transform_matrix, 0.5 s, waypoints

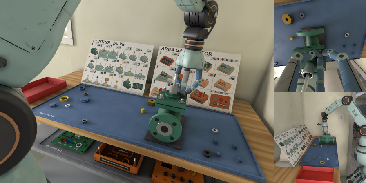R 445 -232 1022, 0 1 -100, -58 -82 -1, 13, tips 0 -14 146, 13 7 146, -13 8 146. Base. Camera -106 -242 1238, 86 30 -41, 36 -93 6
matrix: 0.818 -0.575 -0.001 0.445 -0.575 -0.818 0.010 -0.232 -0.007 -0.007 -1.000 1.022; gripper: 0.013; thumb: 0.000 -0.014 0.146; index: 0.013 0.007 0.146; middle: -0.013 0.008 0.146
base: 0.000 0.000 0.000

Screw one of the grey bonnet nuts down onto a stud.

matrix: 0.881 -0.473 -0.002 0.445 -0.473 -0.881 0.009 -0.231 -0.007 -0.007 -1.000 1.022; gripper: 0.026; thumb: 0.000 -0.021 0.146; index: 0.019 0.011 0.146; middle: -0.019 0.011 0.146
